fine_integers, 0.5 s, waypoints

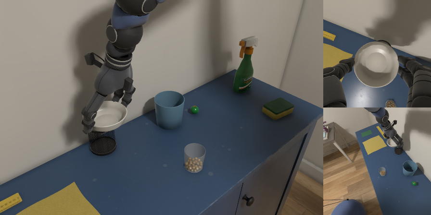R 865 -470 963, 30 -14 -94, -44 -90 -1, 109, tips 0 -70 177, 15 63 178, -15 60 178. Camera 661 157 1443, 7 -81 -59, -100 -8 0
86489,-47024,96288,29496,-6927,4994,10859,0,-6974,17655,1517,6263,17796,-1517,6007,17809

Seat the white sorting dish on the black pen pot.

88735,-49056,95632,29311,-7269,5099,9382,0,-6073,17733,1517,5422,17839,-1517,5432,17813
